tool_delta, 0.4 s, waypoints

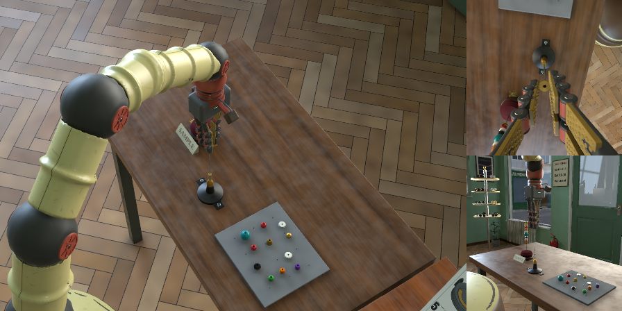R -35 1362 1047, -1 100 -1, -75 -1 -66, 14. Camera 1602, 1 81 59, 100 -2 0

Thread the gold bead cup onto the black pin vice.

R500499524500500500487
